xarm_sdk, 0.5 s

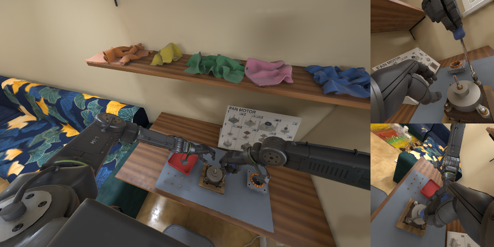R 403 -71 248, -6 -6 -100, 16 98 -7, 20, tips 13 21 104, 21 53 106, 5 56 105, -8 36 47, -18 35 43. L 478 12 151, -1 -51 -86, -53 73 -43, 26, tips 12 -20 104, 20 -59 106, 5 -58 105, -8 -34 55, -18 -33 50. Base. Camera 131 26 753, 66 23 -71, 33 -94 0
right.set_servo_cartesian([402.7, -71.2, 247.6, -176.0, -2.8, 170.3])
right.set_gripper_position(216)
right.move_thumb(12.6, 21.2, 104.4)
right.move_index(20.5, 53.0, 105.6)
right.move_middle(5.5, 55.6, 105.0)
right.move_ring(-8.4, 36.0, 46.6)
right.move_little(-18.2, 35.1, 42.8)
left.set_servo_cartesian([478.4, 12.4, 151.0, -153.3, -16.2, -151.7])
left.set_gripper_position(272)
left.move_thumb(12.2, -20.2, 104.2)
left.move_index(19.9, -58.7, 105.6)
left.move_middle(5.3, -58.4, 105.1)
left.move_ring(-8.5, -33.8, 55.4)
left.move_little(-18.1, -33.1, 50.3)
base.move(0.0, 0.0, 0.0)

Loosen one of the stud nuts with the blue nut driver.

right.set_servo_cartesian([404.2, -67.6, 249.7, -177.3, -3.4, 110.6])
right.set_gripper_position(56)
right.move_thumb(12.9, 32.2, 101.5)
right.move_index(19.6, 48.2, 104.3)
right.move_middle(6.0, 51.4, 103.6)
right.move_ring(-8.9, 35.4, 47.0)
right.move_little(-17.9, 35.1, 42.8)
left.set_servo_cartesian([478.8, 13.0, 151.0, -153.3, -16.2, -151.7])
left.set_gripper_position(273)
left.move_thumb(12.3, -20.1, 104.2)
left.move_index(20.0, -58.9, 104.8)
left.move_middle(5.3, -58.6, 104.9)
left.move_ring(-8.5, -33.8, 55.5)
left.move_little(-17.7, -32.8, 49.5)
